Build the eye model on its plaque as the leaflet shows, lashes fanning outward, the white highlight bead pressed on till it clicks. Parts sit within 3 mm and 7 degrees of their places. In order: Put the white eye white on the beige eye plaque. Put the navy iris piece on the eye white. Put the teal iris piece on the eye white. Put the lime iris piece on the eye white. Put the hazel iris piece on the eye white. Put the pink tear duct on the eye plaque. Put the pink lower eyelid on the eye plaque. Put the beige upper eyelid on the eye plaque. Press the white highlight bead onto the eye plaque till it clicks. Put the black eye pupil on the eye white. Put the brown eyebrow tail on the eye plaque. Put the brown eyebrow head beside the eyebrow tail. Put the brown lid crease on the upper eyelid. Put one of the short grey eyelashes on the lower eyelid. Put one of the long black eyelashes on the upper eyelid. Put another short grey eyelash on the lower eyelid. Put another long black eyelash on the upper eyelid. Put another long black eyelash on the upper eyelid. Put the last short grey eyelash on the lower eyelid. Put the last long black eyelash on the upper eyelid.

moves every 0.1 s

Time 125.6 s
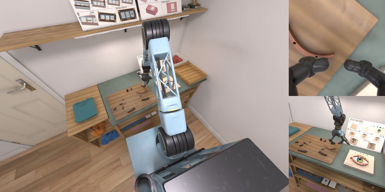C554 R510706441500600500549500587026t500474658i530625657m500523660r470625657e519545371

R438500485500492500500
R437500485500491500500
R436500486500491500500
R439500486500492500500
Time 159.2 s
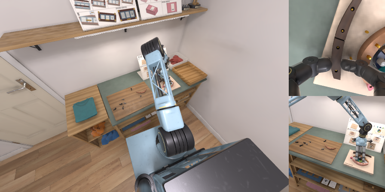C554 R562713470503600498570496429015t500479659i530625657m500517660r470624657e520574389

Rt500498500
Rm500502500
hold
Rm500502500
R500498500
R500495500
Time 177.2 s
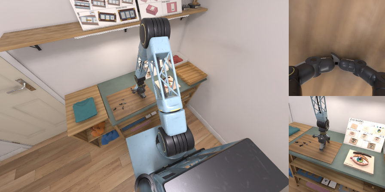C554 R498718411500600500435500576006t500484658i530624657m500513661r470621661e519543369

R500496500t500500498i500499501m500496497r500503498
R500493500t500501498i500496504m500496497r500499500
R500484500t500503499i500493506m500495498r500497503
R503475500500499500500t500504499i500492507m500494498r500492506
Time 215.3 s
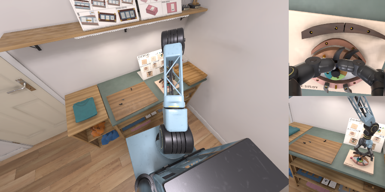C554 R576706463500600500586500552005t500484658i530605672m500511660r470594677e545558383

hold
R500500500500499500500
R500501500500499501500
R500502500500499502500
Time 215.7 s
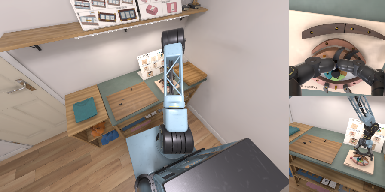C554 R576706463499600500585501552005t500484658i530605672m500511660r470594677e546558383

R500502500
R500503500500499501500
R499504500
R500506500
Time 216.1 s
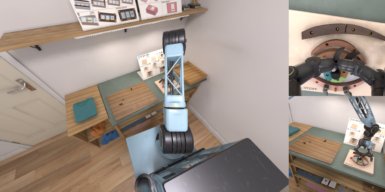C554 R576707463498600500585502553005t500484658i530605672m500511660r470594677e547559384

R500506500
R500504500
hold
hold
R500500500t500504498i500502498m500494497
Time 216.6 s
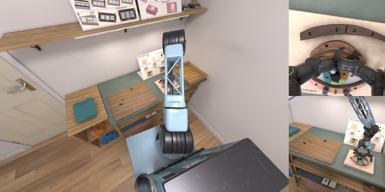C554 R576709463498600500585502553005t500484658i530605672m500511660r470594677e547560385

Rt500501499i500501499m500498499
Rt500499500i500501500m500501500
hold
Rt500498500m500502500
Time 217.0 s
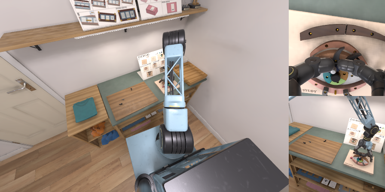C554 R576709463498600500585502553005t500483658i530603674m500511660r470594677e547560385

hold
Rt500496500m500505500r500502499
Ri500502499m500507501
Rt500498500m500507501
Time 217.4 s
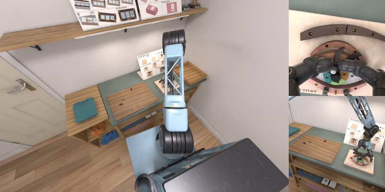C554 R576709463498600500585502553012t500480658i530605672m500515659r470595676e547560385

Ri500505497m500505501r500508496
hold
R499497499
R497494498500499500500r500502499
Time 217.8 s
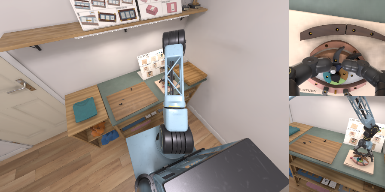C554 R576709463498600500585502553016t500479658i530609670m500519660r470602673e547560384

R491492494500496500500i500504497r500506497
R482493489500493500500i500507495m500499500r500513492
R469496481500489500500i500510492r500515490
R458497475500485500500i500507494r500512491
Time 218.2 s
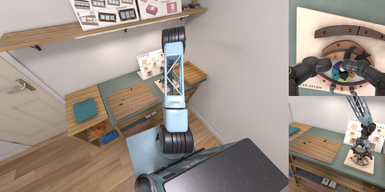C554 R569706458498600500579502561017t500479658i530614666m500519660r470614666e544555381

R450499470500482500500i500505496r500509492
R446499468500480499500i500506495
R444500466499480500500i500506495
R443500466499480500500i500505496r500508493
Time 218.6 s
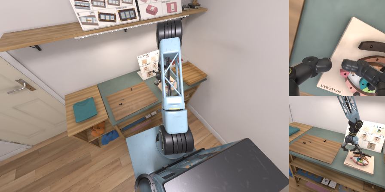C554 R548706446499600500560501580016t500479658i530617663m500519660r470618663e536547375

R445500466499480500500i500505496
R444500466500479500500i500505496r500505496
R444500466500479500500i500505496
R444500466500480500500
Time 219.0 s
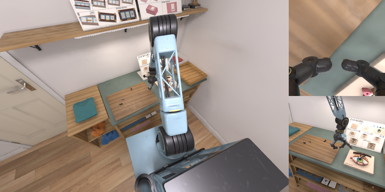C554 R526706432499600500535500594016t500479658i530623659m500519660r470624657e526540369

R445499466499480500500r500500499
R444500466499479500500i500502498
R445500467500479500500r500501499
R444500466500480500500
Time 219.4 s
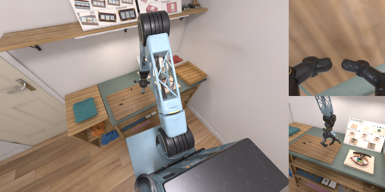C554 R503706419500600500507500600016t500479658i530623659m500519660r470624657e515537362

R445499466500480500500i500503497
R444499466500480500500
R444500466500479500500
R444500466500480500500
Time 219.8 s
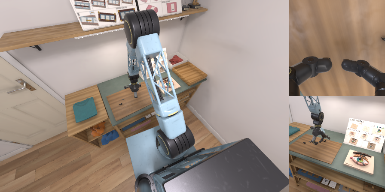C554 R481706405500600500478500598016t500479658i530622659m500519660r470625657e503535355

R445500467500480500500
R445500467499480500500
R448500468499480500500
R453501471500483501500
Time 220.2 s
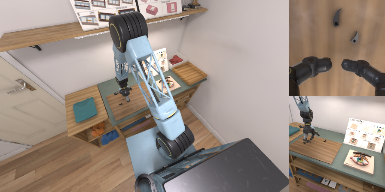C554 R459706392501600500452501588016t500479658i530622659m500519660r470625657e492535348

R464504477500487501500
R475508484500490501500
R486510492
R493509496500498500500
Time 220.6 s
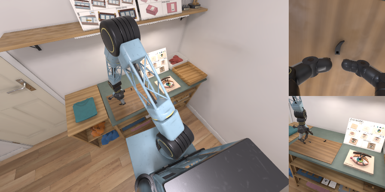C554 R448708385500600500440500580016t500479658i530622659m500519660r470625657e485537346

R498506499
hold
hold
R501499500
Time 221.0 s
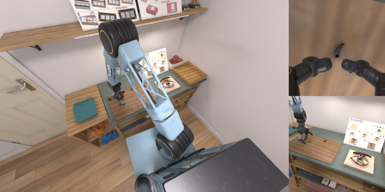C554 R447710384500600500439500579016t500479658i530622659m500519660r470625657e484538346

hold
hold
R500501500
R500504501
R501509501500499500500
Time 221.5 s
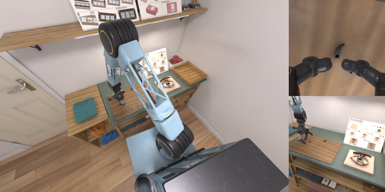C554 R447711384500600500439500579016t500479658i530622659m500519660r470625657e484539347

R501513501
R501515500
R501515500
R500511500
